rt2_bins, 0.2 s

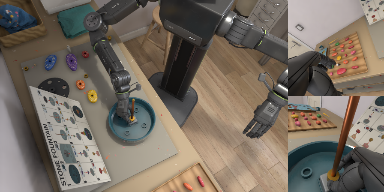R 523 3 60, -11 48 -87, 98 22 -1, 8, tips 12 26 104, 12 56 105, 6 36 54, -8 33 49, -18 33 44. L 380 424 324, 0 0 -100, -100 0 0, 81, tips 13 10 103, 18 -89 104, 3 -90 105, -11 -90 102, -24 -88 86. Base. Camera 884 227 1068, -43 -21 -88, -55 83 7

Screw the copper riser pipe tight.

0 128 128 128 129 127 59 255 127 128 128 128 128 128 128 129 128 128 128 128 128 129 128 127 128 128 128 128 128 0 128 128 128 128 128 128 128 128 128 128 128 128 128 128 128 128 128 128
